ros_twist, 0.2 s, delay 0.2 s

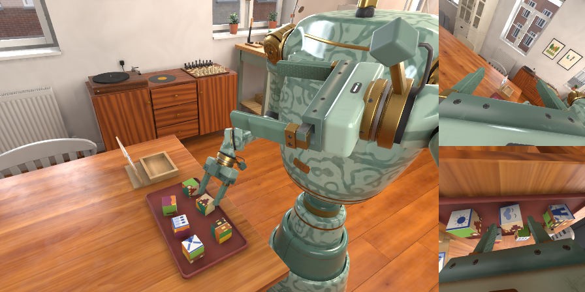R 359 -172 56, 55 15 -82, -26 96 0, 64. L 429 145 532, 38 -92 -7, -87 -39 30, 110. Base. Camera 638 394 649, -42 -74 -53, -87 49 0

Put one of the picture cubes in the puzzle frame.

right_twist: {linear: {x: 0.000, y: 0.001, z: -0.008}, angular: {x: 0.00, y: 0.00, z: 0.00}}
right_gripper: {position: 0.057}
left_twist: {linear: {x: 0.000, y: 0.000, z: 0.000}, angular: {x: 0.00, y: 0.00, z: 0.00}}
left_gripper: {position: 0.110}
cmd_vel: {linear: {x: 0.000, y: 0.000}, angular: {z: 0.00}}
